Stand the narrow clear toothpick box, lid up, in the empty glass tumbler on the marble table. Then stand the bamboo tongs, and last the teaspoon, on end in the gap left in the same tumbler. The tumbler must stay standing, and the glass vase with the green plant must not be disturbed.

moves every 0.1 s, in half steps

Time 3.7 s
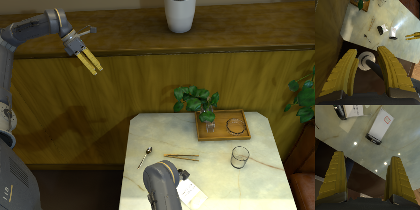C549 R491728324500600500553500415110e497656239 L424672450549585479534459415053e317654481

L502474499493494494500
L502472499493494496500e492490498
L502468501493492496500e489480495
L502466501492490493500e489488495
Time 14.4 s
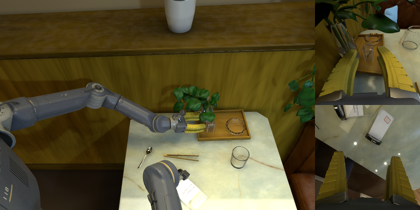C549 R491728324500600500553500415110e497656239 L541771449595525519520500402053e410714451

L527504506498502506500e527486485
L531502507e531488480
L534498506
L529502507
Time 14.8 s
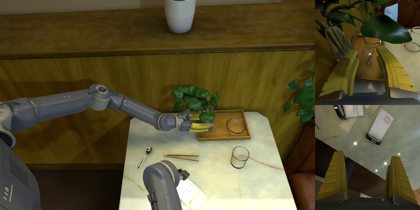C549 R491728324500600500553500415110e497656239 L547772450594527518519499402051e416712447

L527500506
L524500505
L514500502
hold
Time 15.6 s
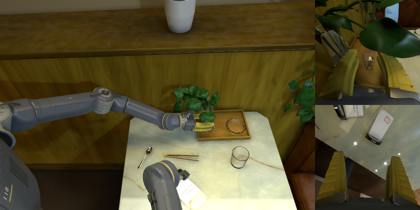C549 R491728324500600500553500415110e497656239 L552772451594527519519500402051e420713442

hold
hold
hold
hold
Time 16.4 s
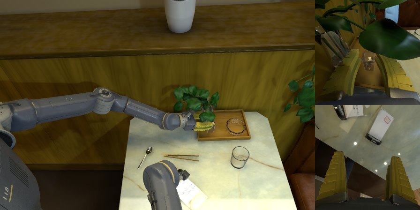C549 R491728324500600500553500415110e497656239 L552772451594527519520500402039e421713442

L479488492502492494500
L469482486502484488500
L460480482503480484500e469522514
L455478470506486479500e465528513
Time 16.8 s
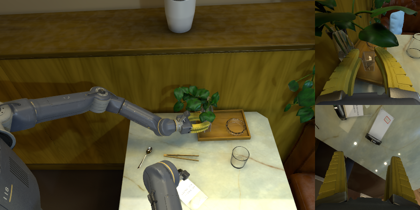C549 R491728324500600500553500415110e497656239 L545769449594521529530500404039e415715446

L456474458507498477500e461530511
L453472448506506481500e457524519
L453468442504508487500e460512523
L464464431502508494500e476502518
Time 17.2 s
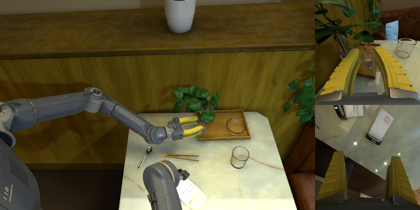C549 R491728324500600500553500415110e497656239 L534762436596507528528500404039e407720450

L483460418499508502500e495492509
L511456414498508508500e522482496
L536456413499508510500e545476482
L557460415498508512500e561468470
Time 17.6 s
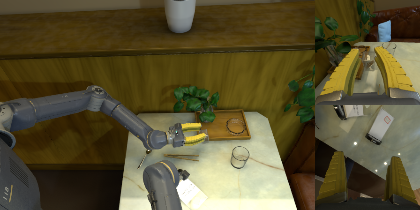C549 R491728324500600500553500415110e497656239 L538752418597512523523501403039e410717449

L569462422498508514500e570462462
L581466437496508513500e574458455
L591472452497508512500e576456448
L600480465497508510500e577454437
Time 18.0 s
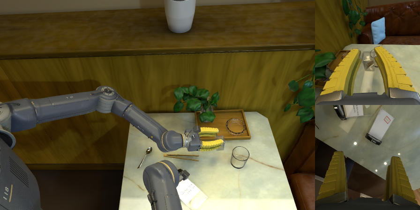C549 R491728324500600500553500415110e497656239 L556746406596521517517500401039e426709439

L603486476499506510500e576456427
L603490483499504510500e573460415
L596496487498504508500e567466407
L565510492
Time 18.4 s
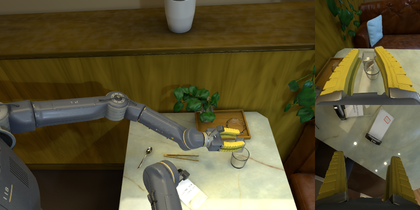C549 R491728324500600500553500415110e497656239 L575744402596526513513500401039e442700421

L532522499499500502500
L510520501499500502500
hold
hold
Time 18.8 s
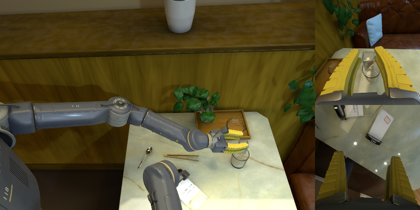C549 R491728324500600500553500415110e497656239 L579747401595528513513500401039e445701414

L499502502
hold
hold
hold
L500516500
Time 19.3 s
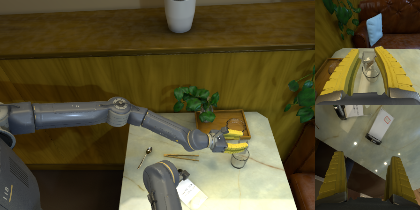C549 R491728324500600500553500415110e497656239 L580748402595528513513500401039e445701414

L498534499
L498550499
L500558500
L500558500
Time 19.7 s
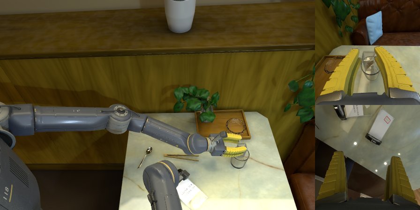C549 R491728324500600500553500415110e497656239 L579757402595528512513500401039e444708407

L500548500
L500534500
L500522500
L500512500
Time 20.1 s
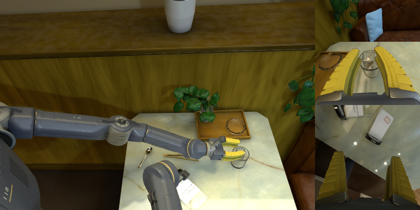C549 R491728324500600500553500415110e497656239 L579765402595528512513500401039e445712397

L500504500500500500510
L500500500
L500500500500500500503
hold
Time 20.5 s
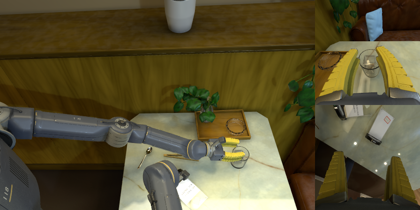C549 R491728324500600500553500415110e497656239 L579766402595528512513500401050e445712396

hold
hold
hold
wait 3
L500500500500500500508
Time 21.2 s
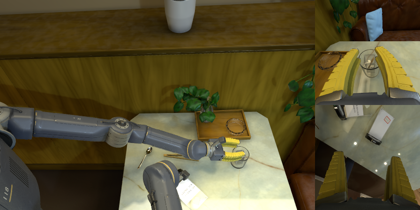C549 R491728324500600500553500415110e497656239 L579766402595528512513500401043e445712396

hold
hold
hold
hold
hold
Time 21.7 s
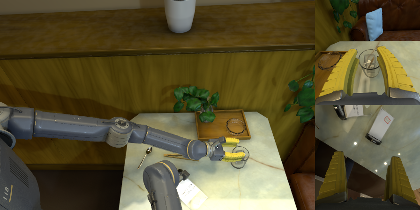C549 R491728324500600500553500415110e497656239 L579766402595528512513500401052e445712396

L492486500
L482474499502500501482e481490586
L462478503504508507500
L446492501506516514500
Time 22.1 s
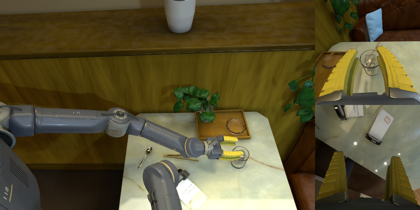C549 R491728324500600500553500415110e497656239 L575762401595529511511502401052e442710411

L433508507506520521500
L429520508507522525500
L426526511507518531500e490422576
L426526516508510536500e504404556
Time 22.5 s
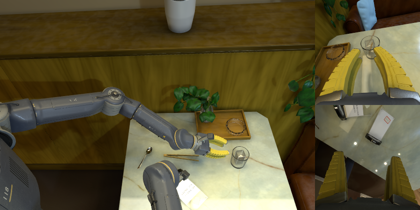C549 R491728324500600500553500415110e497656239 L562765403591542502499507400035e436700432

L430522519508504538500e513398535
L432520519505500539500e518400518
L435516522507498540500e520404504
L437514523508496538500e516420501
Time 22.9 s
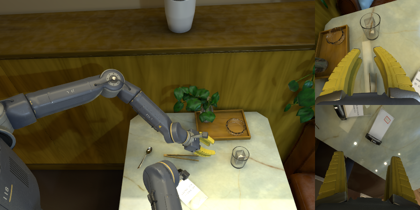C549 R491728324500600500553500415110e497656239 L545769407574567503494511401035e438680437

L437514521508494538500e508444500
L438514519505494539500e503464505
L439514515503494540500e498480508
L440514511503496538500e493496508
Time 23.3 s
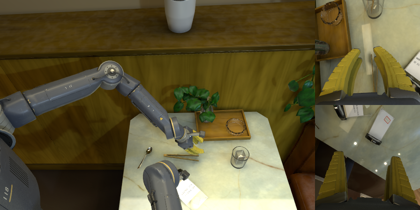C549 R491728324500600500553500415110e497656239 L532772411554584509494514401035e438673439

L439516507501498538500e496498505
L440518505499500539500e501496498
L445516502495500538500e504496495
L446518499493502538500
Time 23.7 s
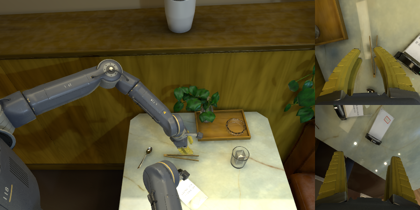C549 R491728324500600500553500415110e497656239 L519776413529595508491511401035e438672440

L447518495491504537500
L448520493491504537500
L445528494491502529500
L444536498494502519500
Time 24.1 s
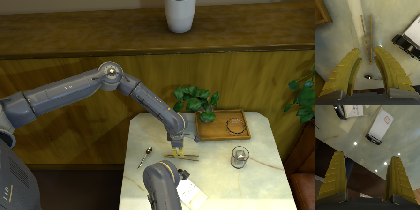C549 R491728324500600500553500415110e497656239 L507781412505600501487502401035e438675440

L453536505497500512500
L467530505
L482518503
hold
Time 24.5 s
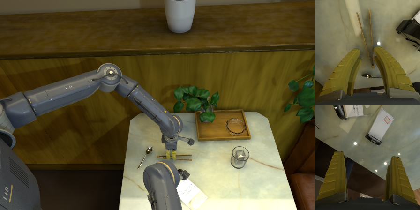C549 R491728324500600500553500415110e497656239 L500787412500600500487500401035e435679442

hold
hold
hold
L490492497500496500500
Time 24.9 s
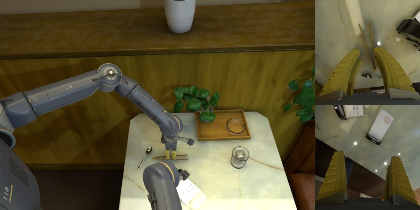C549 R491728324500600500553500415110e497656239 L499787412500600500488500401035e435679442

L479484494500492500500
L464474489500486500500e490460518
L453472488500482500500e481464528
L450492492500488500500e474496532
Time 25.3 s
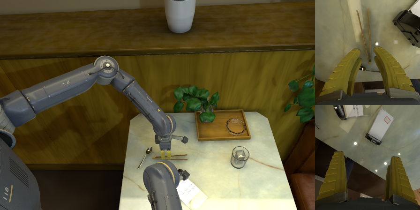C549 R491728324500600500553500415110e497656239 L491782410501600500498500400035e433672447

L453520496e476520526
L465530500499498502500
L477520499
L487510500
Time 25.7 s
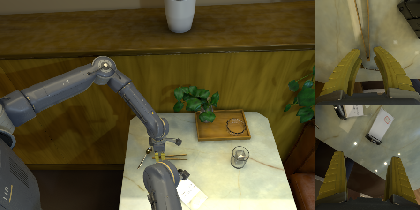C549 R491728324500600500553500415110e497656239 L484787410500600500499500400035e429675450

hold
L500502500
hold
hold
hold
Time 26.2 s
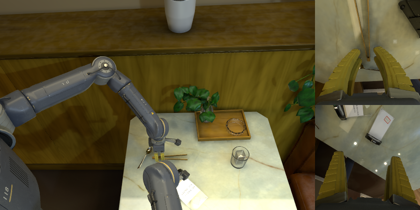C549 R491728324500600500553500415110e497656239 L484787410500600500499500400035e429676450

L496506499
L490514499
L483522501
L483524501
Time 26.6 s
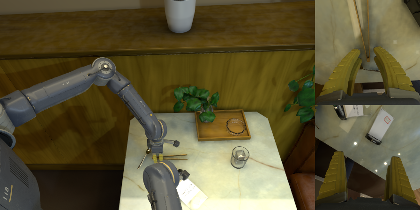C549 R491728324500600500553500415110e497656239 L482790410500600500499500400035e428678451

L487522500
L494518500
L498510499
hold
